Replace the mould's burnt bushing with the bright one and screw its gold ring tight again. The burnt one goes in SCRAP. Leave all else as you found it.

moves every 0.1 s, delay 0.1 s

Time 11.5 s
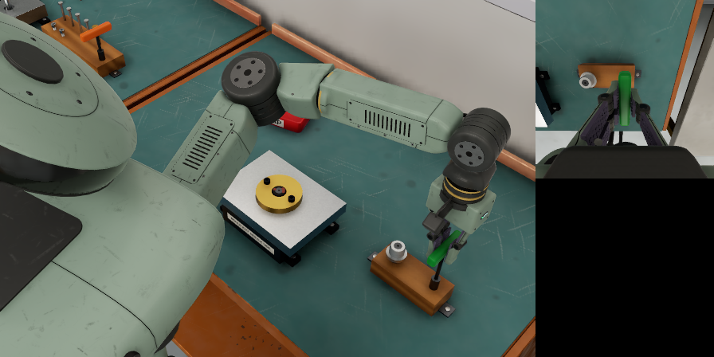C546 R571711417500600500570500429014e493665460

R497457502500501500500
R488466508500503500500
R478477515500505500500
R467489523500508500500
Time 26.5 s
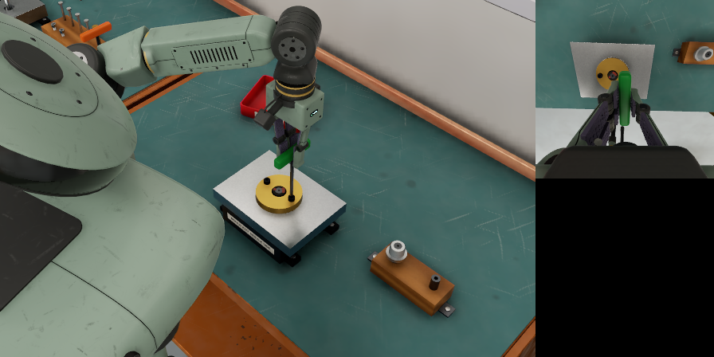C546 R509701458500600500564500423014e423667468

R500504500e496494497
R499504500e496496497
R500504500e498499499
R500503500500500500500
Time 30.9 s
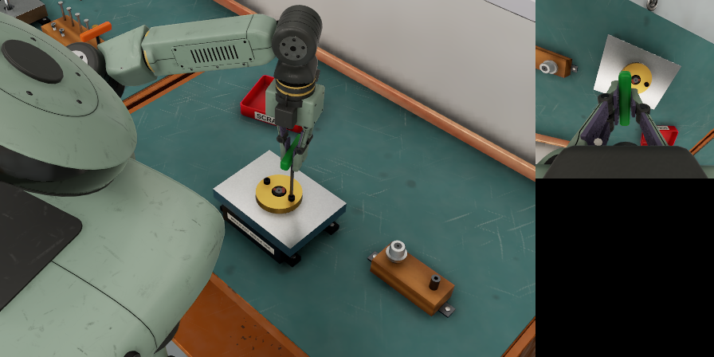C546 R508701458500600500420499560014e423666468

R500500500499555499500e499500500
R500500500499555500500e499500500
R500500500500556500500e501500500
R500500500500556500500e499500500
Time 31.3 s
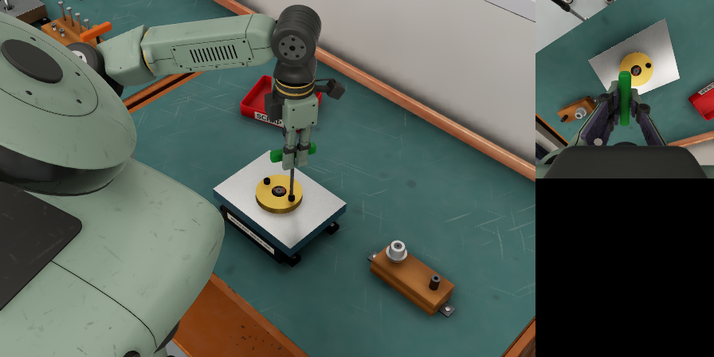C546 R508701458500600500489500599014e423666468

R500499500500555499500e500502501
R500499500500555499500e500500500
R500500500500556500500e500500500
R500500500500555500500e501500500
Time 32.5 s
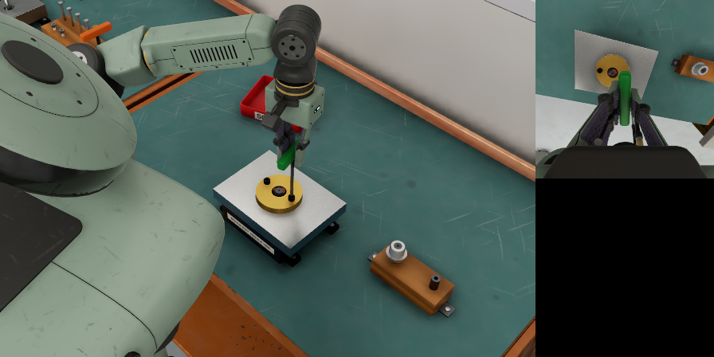C546 R509701458500600500571500430014e423667469

R500502500500533500500e499498499
R500504500e498495497
R500504500e497496497
R500504500500500500500e498499499
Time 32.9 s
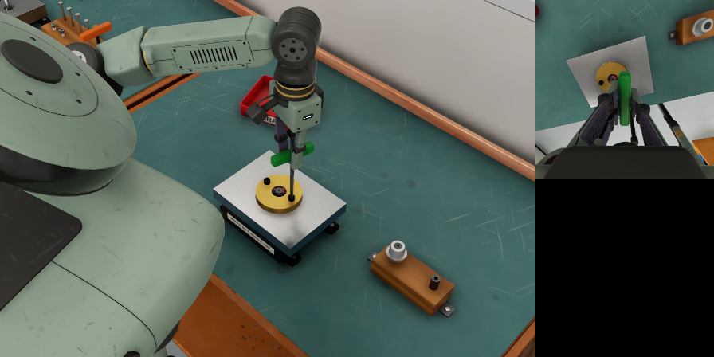C546 R509702458500600500548500413014e422666468

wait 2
R500500500
hold
R500500500500496500500
R500500500500477500500
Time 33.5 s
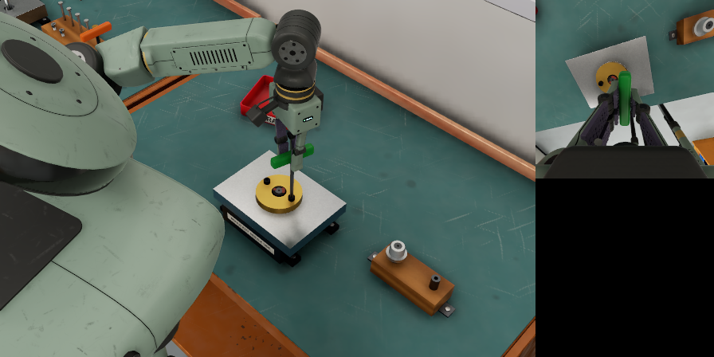C546 R509703458500600500548500412014e422666468

R500499500500457500500
R500499500500447500500e494481489
R500499500500445500500e497489493
R500499500500445500500e499497498
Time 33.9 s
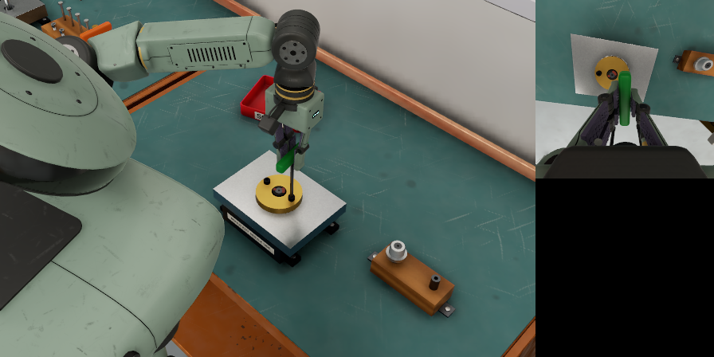C546 R509703458500600500590500457014e420659464

R500499500500443500500e500499499
R500499500500444500500e500498499
R500500500500445500500e500499499
R500500500500444500500e501503502
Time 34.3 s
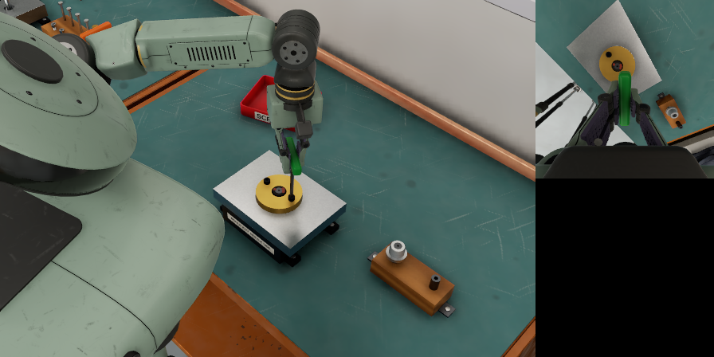C546 R508703458500600500596500527014e420659464

R500500500500444500500e501504502
R500500500500444500500e500498499
R500500500500445500500e500499499
R500500500500445500500e500501500
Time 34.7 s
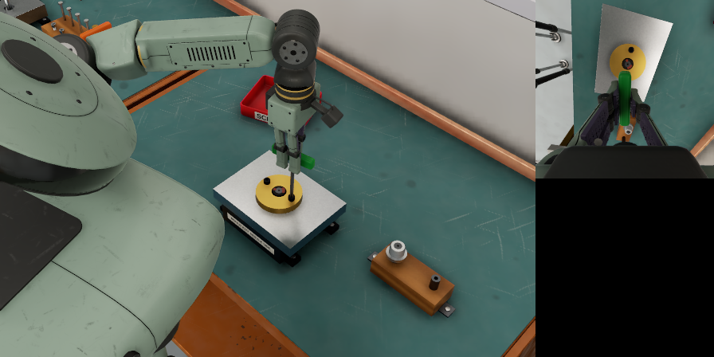C546 R508703458500600500536500593014e420659464

R500499500500445500500e501501500
R500499500500444501500e501499500
R500499499501444501500e501498500
R500500499501444500500e500498499
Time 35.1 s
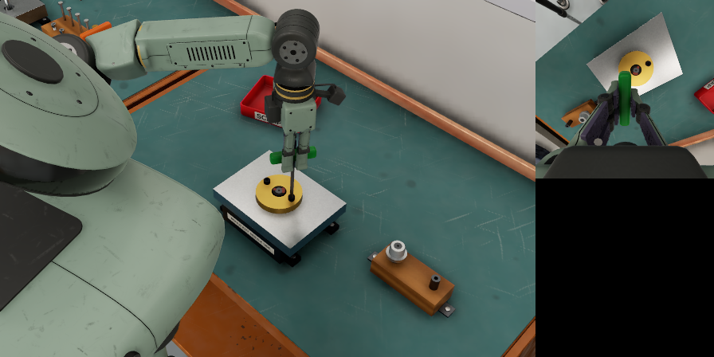C546 R509703458500600500458500591014e420659464

R500500500500444500500e500499499
R500500500500443500500e501502501
R500500500500444501500e502503502
R500500500500444501500e500498499
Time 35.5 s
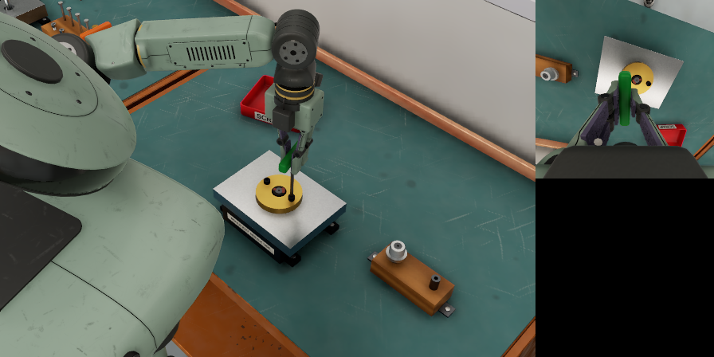C546 R509703458500600500405500530014e420659464

R500500500500444500500e500498499
R500499500500443500500e499500500
R500499500500444501500e500496498
R500499500500445501500e499493496
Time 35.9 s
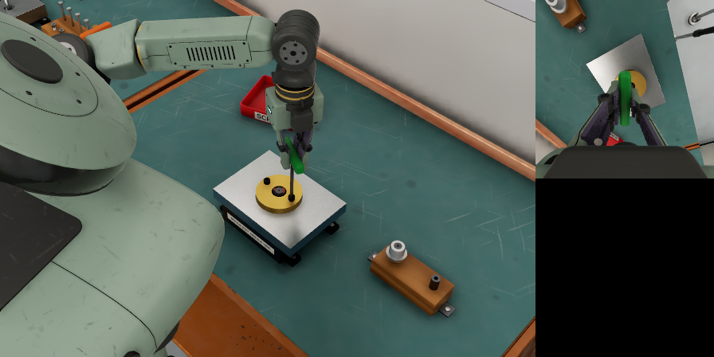C546 R509703458500600500413500450014e420658463

R500499500500449501500e499492495
R500495500500468500500
R500492500500491500500
R500494499500520500500
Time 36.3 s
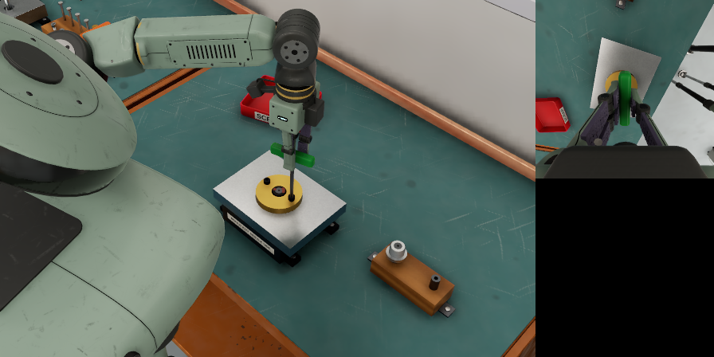C546 R509701458500600500455500411014e420655461

R500498499500543500500e507524516
R500500500500553500500e507524515
R500500500500556500500
R500500500500555500500e505515509
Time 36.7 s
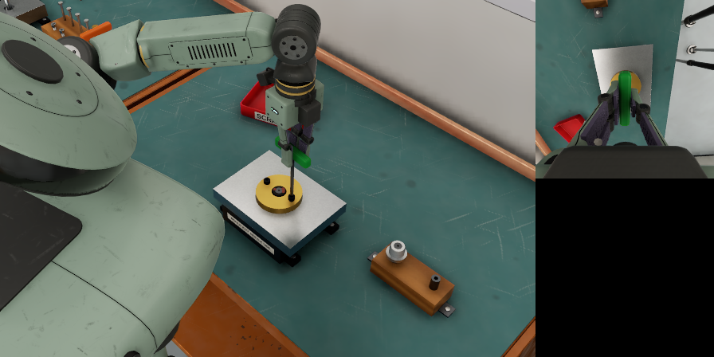C546 R509700458500600500412500453014e422664467

R500500500500556500500e504510506
R500500500500555500500e501502501
R500500500500555500500e499498499
R499500500500555500500e498498499
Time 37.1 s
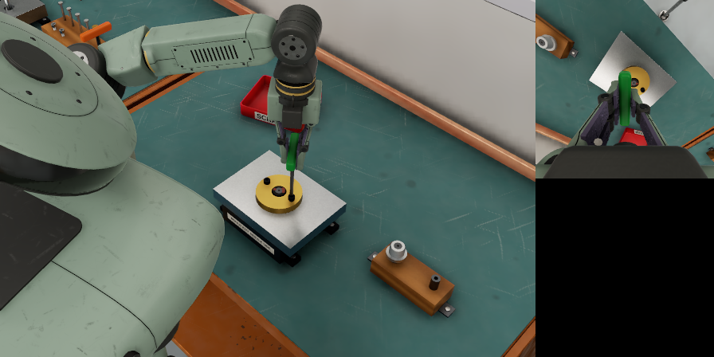C546 R509700458500600500406500533014e423666468

R500500500499555499500e499500500
R500500500499556499500e498500499
R500500501500555500500e500500500
R500500500500556500500e501500500
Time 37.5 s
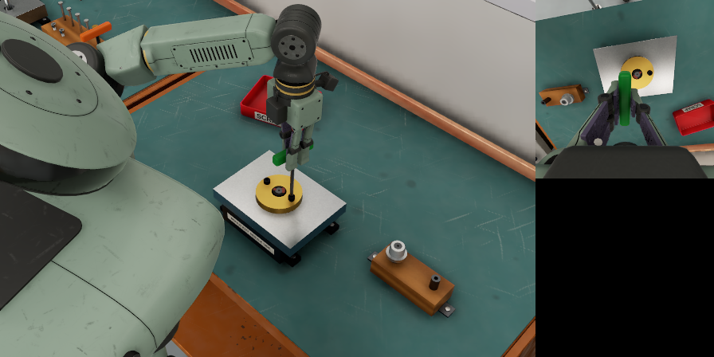C546 R508701458500600500459500591014e423666468

R500499500500556500500e500500500
R500499500500556499500e500501500
R500499501500556499500e500502501
R500500500500556500500e501501501
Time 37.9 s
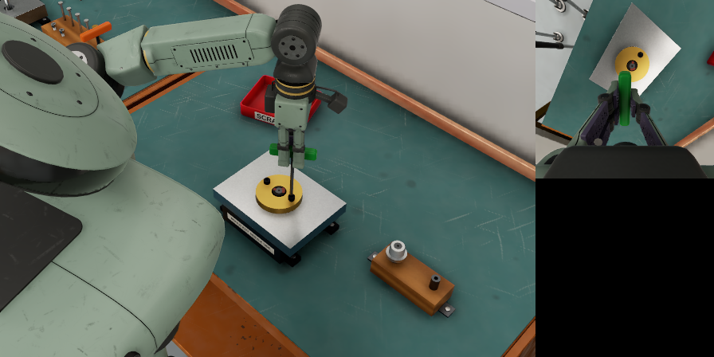C546 R508700458500600500529500596014e423667468

R500500500500556500500e501500500
R500500500500556500500e500498499
R500500500499556500500e498496498
R500500500499556500500e500500500
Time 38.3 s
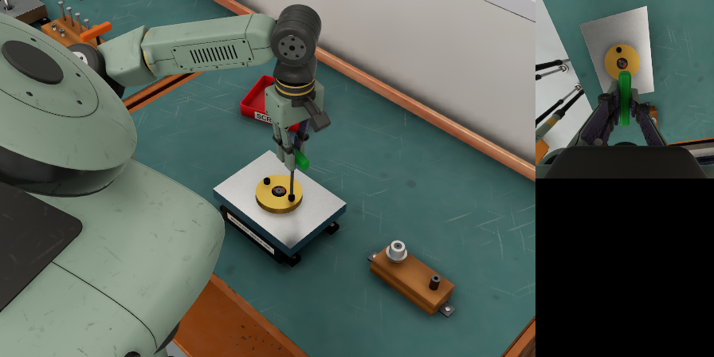C546 R508700458500600500594500534014e423666468

R501500500500555499500e501502501
R501500500500555499500e499498499
R500500500500555500500e501501501
R500499500500557500500e501501501
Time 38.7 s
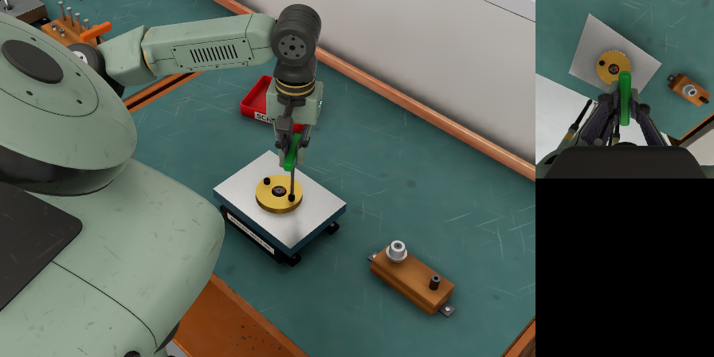C546 R509701458500600500590500455014e423667468

R500500500500552500500e499496498
R500502500500533500500e497494497
R500503500
R500504500500502500500
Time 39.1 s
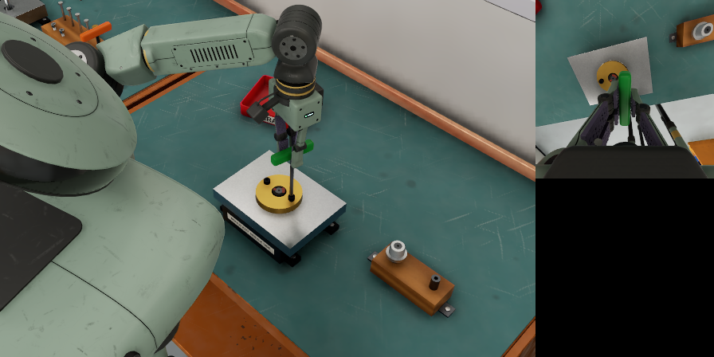C546 R509701458500600500549500413014e423666468

R500505500
hold
hold
hold
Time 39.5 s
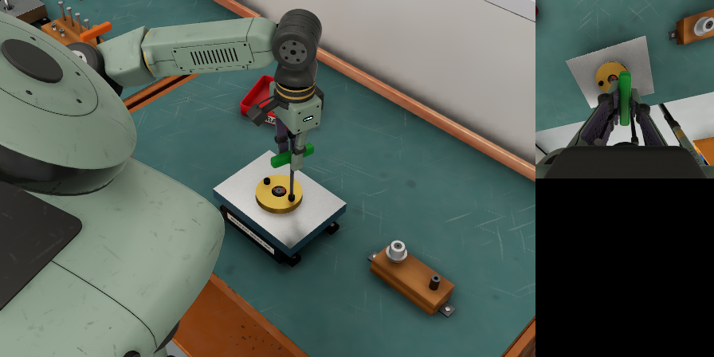C546 R509703458500600500548500412014e423666468

R500500500500479500500
R500500500500457500500
R500499500500449500500
R500499500501447500500e495485491
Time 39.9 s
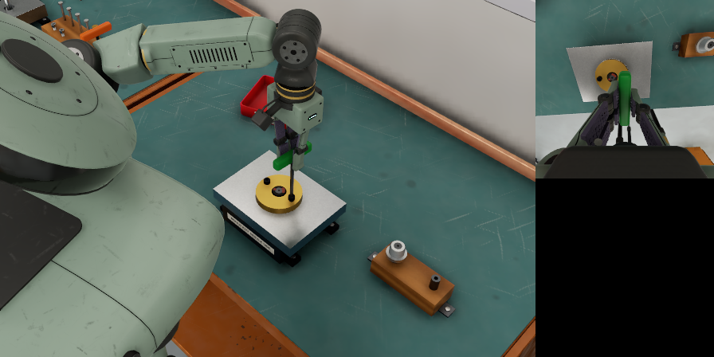C546 R509703458500600500578500438014e420660464

R500499500501448500500e499499499
R500499500500449500500e499500499
R500499500500447500500e499499499
R500499500500447500500e500503502
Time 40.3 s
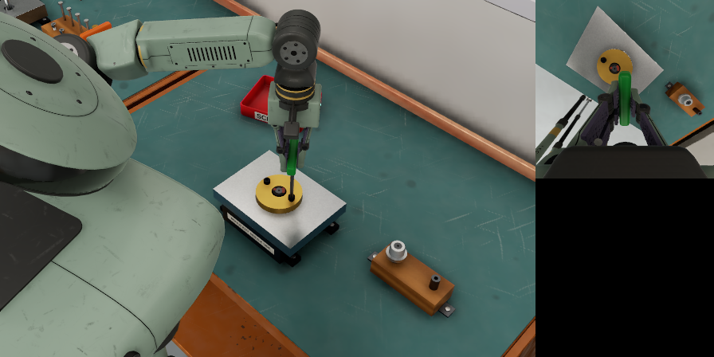C546 R509703458500600500600500509014e420659464

R500499500500448500500e499500500
R500500500500448500500e499498499
R499500500500448500500e499499499
R500499500501448500500e500499499
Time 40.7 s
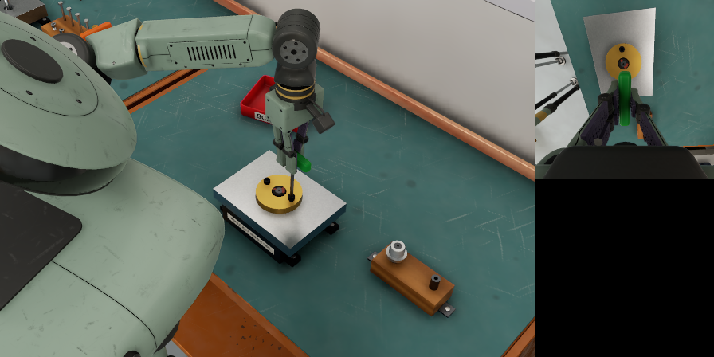C546 R508702458500600500565500576014e420659464

R500499500500448500500e500501500
R500499500500449501500e501501501
R500499500500448500500e500500500
R500500499501448500500e500500500
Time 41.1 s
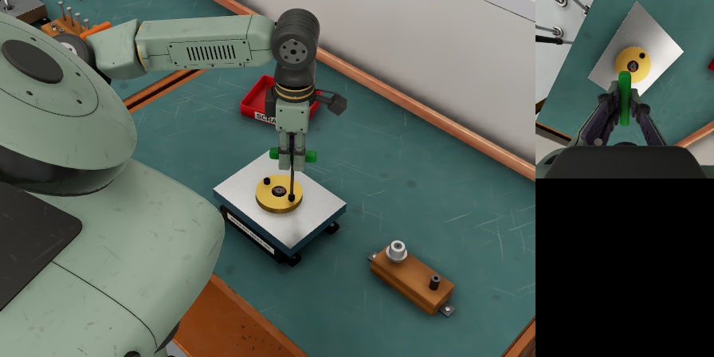C546 R509702458500600500495500600014e420659464

R500500499501447500500e500500500
R500500500500448501500e501499500
R500500500499448500500e500500500
R500500500500448500500e500500500
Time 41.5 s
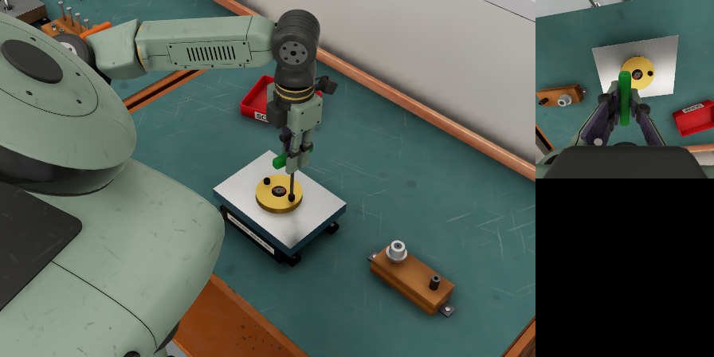C546 R509702458500600500426500567014e420659464

R500500500500448501500e501500500
R500500500500447501500e501501501
R500500500500447501500e500501501
R500499500500447500500e500500500
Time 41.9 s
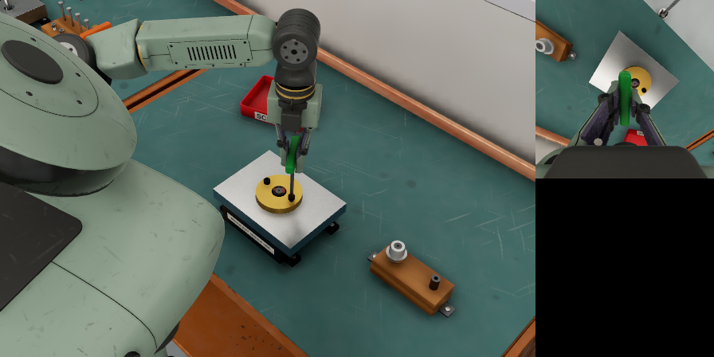C546 R509702458500600500400500498014e420659464

R500499500500448500500e500500500
R500499500500447500500e498491494
R500500500500448501500e499492495
R500499500500450500500e499491494
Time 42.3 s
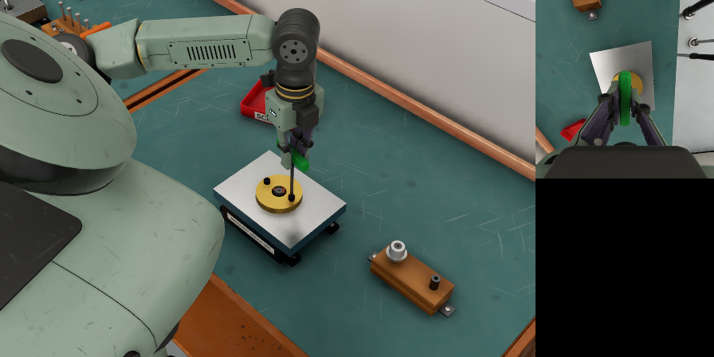C546 R509702458500600500430500429014e420657462

R500493500500469500500
R500488500500491500500
R500489500500508500500
R499495502500520500500
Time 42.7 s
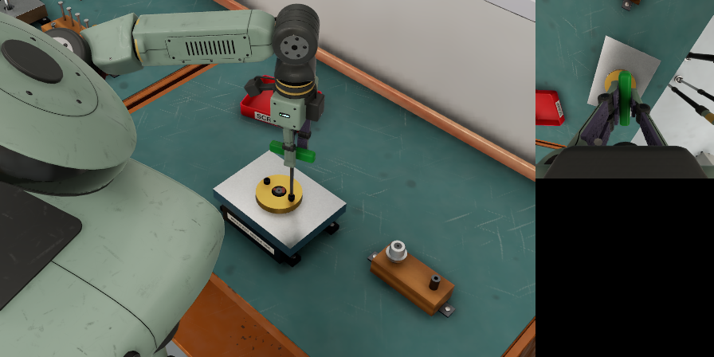C546 R509699458500600500458500409014e420654461

R497498503500533500500
R496499503500545500500
R497500504500553500500e503523513
R497501504500555500500e504521511
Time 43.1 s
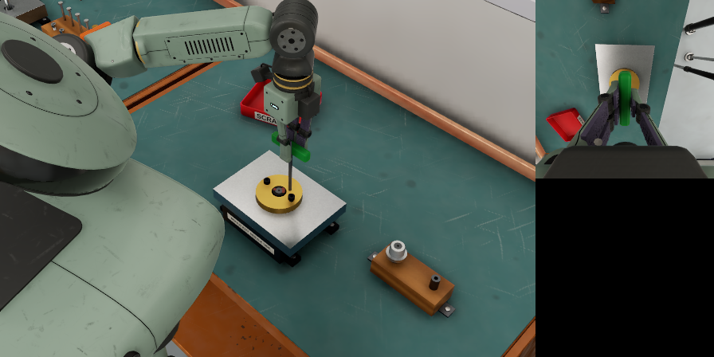C546 R507698459500600500418500443014e421663466

R496500504500555500500e501513506
R496500504500555500500e497502500
R496500504500556500500e494497497
R496500504500557500500e495499498
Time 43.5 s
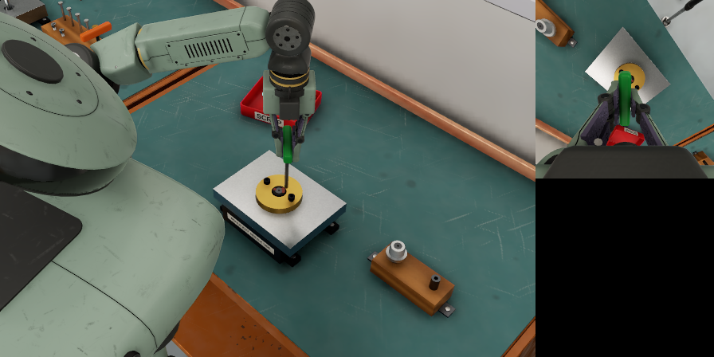C546 R506698461500600500402500521014e420665467

R496500504500555499500e496502499
R496499504500555499500e494499497
R496499504500556500500e493496496
R496500504500556500500e496499498
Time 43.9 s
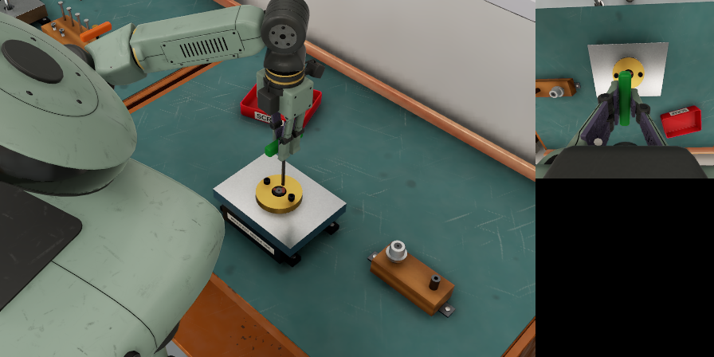C546 R504698462500600500449500586014e418665466

R496500504500556500500e496501499
R496500504500556500500e494498497
R496499504500557500500e497502500
R496500504500556500500e497505501
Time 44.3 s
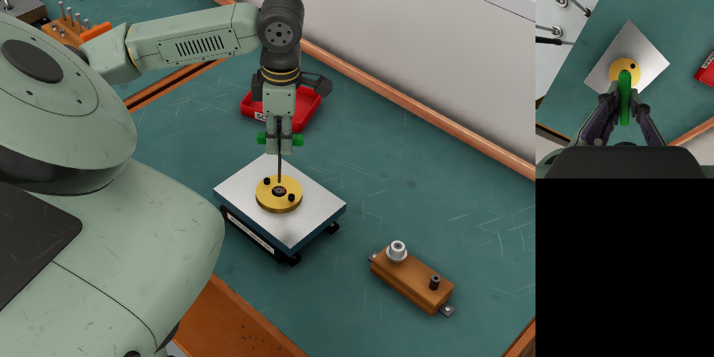C546 R503698464500600500518500598014e417665465

R496500504500556500500e496500498
R496500504499555500500e495496496
R496499504499556500500e496499498
R496500504500556499500e496502499
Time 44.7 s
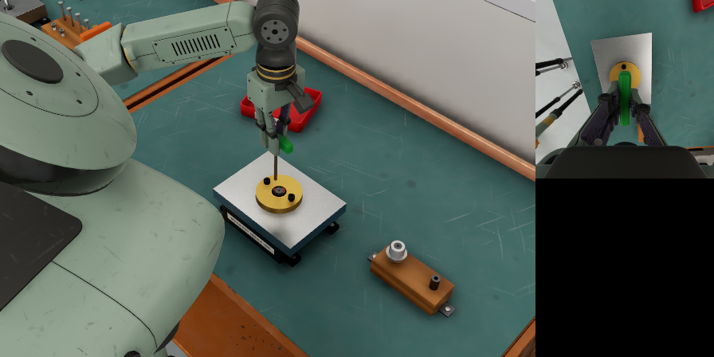C546 R501698466500600500589500545014e415666465

R496500504500557499500e495499497
R496500504500556500500e495496496
R496499504500555500500e498502500
R496499504500557500500e497503500
